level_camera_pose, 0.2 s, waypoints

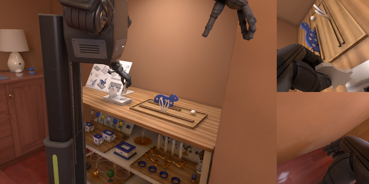R 220 1 536, 0 100 0, 99 0 -12, 81, tips 13 -10 103, 18 89 104, 3 90 105, -11 90 102, -24 88 86. L -68 404 1451, 7 97 24, -94 -2 35, 3, tips 12 -31 103, 20 -46 105, 4 -47 105, -9 -36 47, -18 -35 43. Base. Camera 532, 1 29 96, 100 -5 0
R555500384500600500599500488081t500500500i500500500m500500500r500500500l500500500 L483601613507597524406498535003t500500500i500500500m500500500r500500500l500500500 B500500500

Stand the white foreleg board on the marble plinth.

L477606613511597523415497553000t502484494i498509497m500506496r500501500
